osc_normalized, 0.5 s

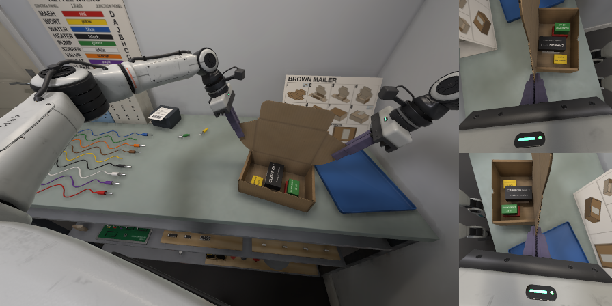R 603 -180 155, 7 43 -90, 98 -18 -1, 2. L 602 149 156, 7 -43 -90, -98 -19 1, 2. Base. Head 20 45. Camera 146 28 520, 67 24 -71, 34 -94 0

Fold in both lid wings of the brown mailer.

[-0.112, 0.044, -0.001, 0.006, -0.020, -0.535, 1.00, -0.117, -0.044, 0.000, 0.004, -0.009, 0.546, 1.00, 0.000, 0.000, 0.000, 0.000, 0.000]
